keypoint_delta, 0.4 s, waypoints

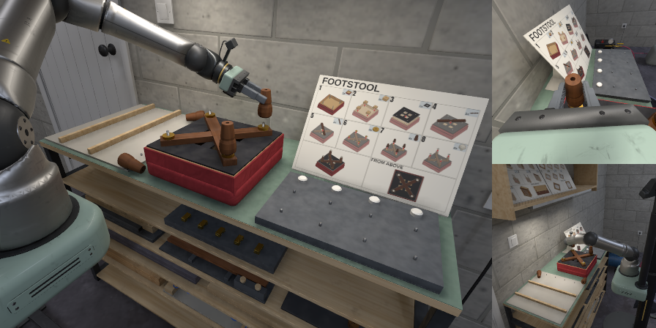R 56 240 796, 88 42 -23, -25 1 -97, 33. Base. Camera 457, 1 51 86, 100 -2 0

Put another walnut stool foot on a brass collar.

R499515501496502489501501507
